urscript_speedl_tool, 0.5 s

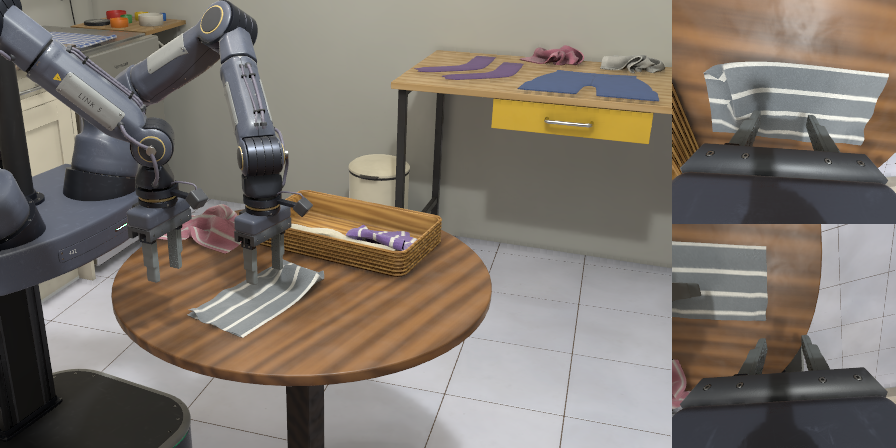R -293 619 1273, 0 100 0, -46 0 -89, 49. L -133 683 1394, 0 100 0, -56 0 -83, 66. Camera 731, 0 39 92, 100 0 0

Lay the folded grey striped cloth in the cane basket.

speedl(in_tool([0.000, 0.000, 0.000, 0.00, 0.00, 0.00]), a=5) # right
rq_move(140) # right
speedl(in_tool([0.011, 0.026, 0.043, 0.00, 0.00, 0.00]), a=5) # left
rq_move(95) # left
